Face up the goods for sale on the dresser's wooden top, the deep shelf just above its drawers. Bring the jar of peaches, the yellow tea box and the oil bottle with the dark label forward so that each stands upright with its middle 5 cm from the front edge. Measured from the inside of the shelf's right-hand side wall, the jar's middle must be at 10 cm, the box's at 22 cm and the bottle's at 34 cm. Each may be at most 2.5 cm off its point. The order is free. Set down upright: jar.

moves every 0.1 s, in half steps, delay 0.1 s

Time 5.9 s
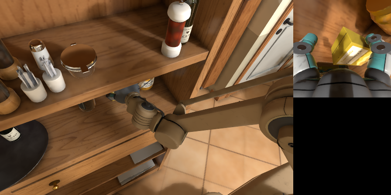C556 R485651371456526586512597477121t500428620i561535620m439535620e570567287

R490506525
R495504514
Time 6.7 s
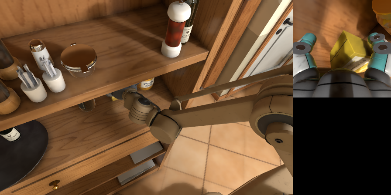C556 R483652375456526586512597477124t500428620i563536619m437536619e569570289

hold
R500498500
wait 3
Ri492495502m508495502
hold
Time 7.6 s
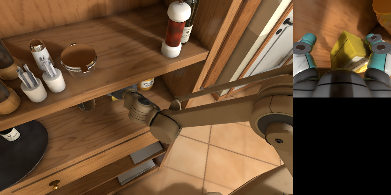C556 R483652375456526586512597477116t500428620i557533621m443533621e569570289

Ri492495501m508495501
Ri492495501m508495501
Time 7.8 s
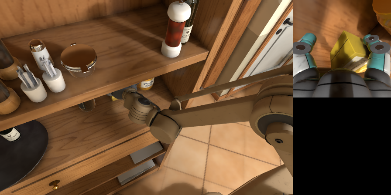C556 R483652375456526586512597477110t500428620i553531622m447531622e569570289

Ri492495500m508495500
Ri492495500m508495500
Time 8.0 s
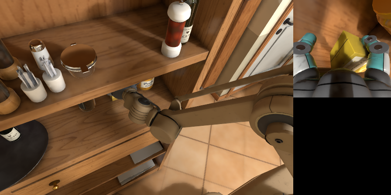C556 R483652375456526586512597477106t500428620i551529622m449529622e569570289

hold
hold
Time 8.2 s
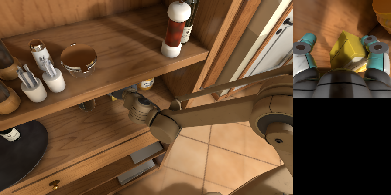C556 R483652375456526586512597477105t500428620i550529622m450529622e569570289

R503486497
R504476493
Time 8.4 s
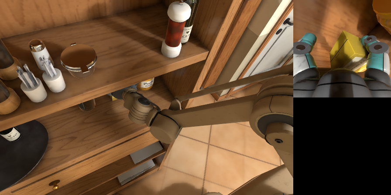C556 R483652375456526586512597477105t500428620i550529622m450529622e570569288

R507474486
R508478483
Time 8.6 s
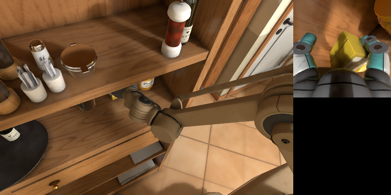C556 R484649373456526586512597477105t500428620i550529622m450529622e571567287

R505488488
hold
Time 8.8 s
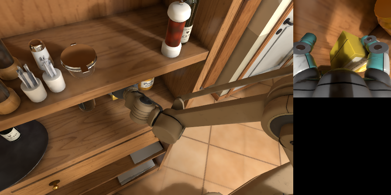C556 R484647372455526586512597477105t500428620i550529622m450529622e572565286

R502498499
hold
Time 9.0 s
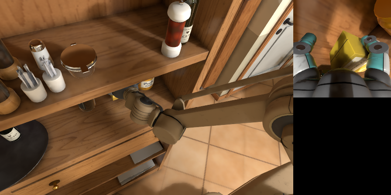C556 R484647372455526586512597477105t500428620i550529622m450529622e572565286

R503498497
R509498481
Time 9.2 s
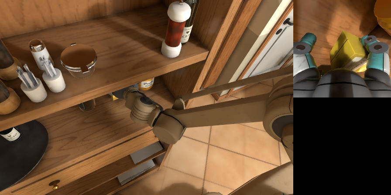C556 R485647372456526586512597477105t500428620i550529622m450529622e572565286

R518498458
R529496437
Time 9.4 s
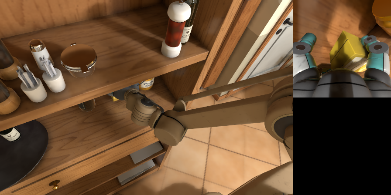C556 R486647368456526586512597477105t500428620i550529622m450529622e573563284

R535496422
R538496416
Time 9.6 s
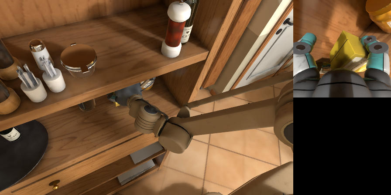C556 R490647360455526586512597477105t500428620i550529622m450529622e574561280

R538498416
R535502422
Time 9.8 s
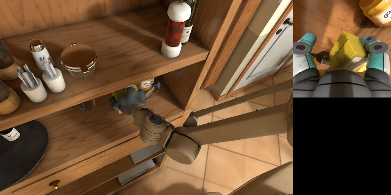C556 R494647351455526586512597477105t500428620i550529622m450529622e575558276

R530506432
R522514449
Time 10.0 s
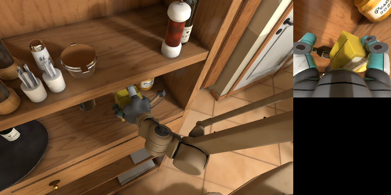C556 R497647345455525586512597477105t500428620i550529622m450529622e576557275

R517520462
R509522479
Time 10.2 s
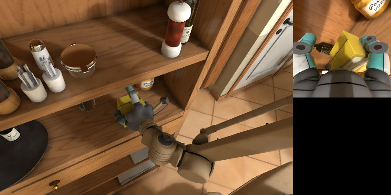C556 R499649340455525586512597477105t500428620i550529622m450529622e575557272

R504522491
hold
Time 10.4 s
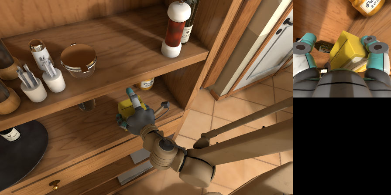C556 R500652338455525586512597477105t500428620i550529622m450529622e573558272

R500504500
hold
